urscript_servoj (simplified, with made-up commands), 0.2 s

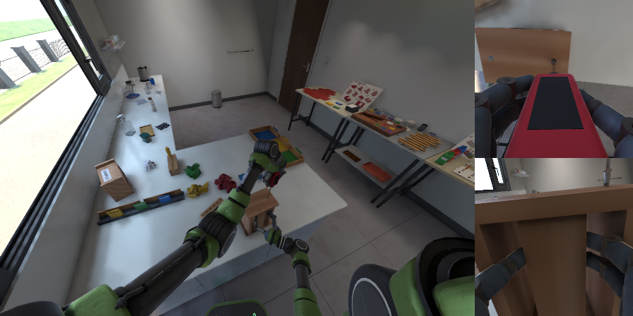R joints 22 -10 75 94 -82 -25, 512 -182 1003, 95 32 0, 32 -95 0, 53, tips 0 -34 144, 12 36 146, -12 37 146. L joints -39 46 68 21 -81 149, 587 -233 1206, -1 2 -100, 29 -96 -2, 35, tips 0 27 144, 12 -27 146, -12 -24 146. Torso joints 816. Base. Head -6 43. Camera 114 -10 1827, 72 -7 -69, -10 -99 0
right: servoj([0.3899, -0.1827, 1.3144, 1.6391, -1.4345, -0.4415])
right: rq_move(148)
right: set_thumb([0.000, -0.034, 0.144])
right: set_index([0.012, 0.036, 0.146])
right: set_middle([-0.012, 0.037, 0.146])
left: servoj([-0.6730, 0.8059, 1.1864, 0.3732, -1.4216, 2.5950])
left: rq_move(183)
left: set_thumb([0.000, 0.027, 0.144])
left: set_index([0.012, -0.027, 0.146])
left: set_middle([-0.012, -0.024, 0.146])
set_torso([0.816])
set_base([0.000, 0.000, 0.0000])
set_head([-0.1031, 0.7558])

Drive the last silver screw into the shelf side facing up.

right: servoj([0.3906, -0.1825, 1.3155, 1.6385, -1.4361, -0.4405])
right: rq_move(178)
right: set_thumb([0.000, 0.003, 0.131])
right: set_index([0.012, 0.004, 0.135])
right: set_middle([-0.012, 0.004, 0.137])
left: servoj([-0.6714, 0.7912, 1.1789, 0.3838, -1.4047, 2.5659])
left: rq_move(214)
left: set_thumb([0.000, -0.009, 0.127])
left: set_index([0.012, 0.003, 0.135])
left: set_middle([-0.012, 0.004, 0.135])
set_base([0.000, 0.000, -0.0001])
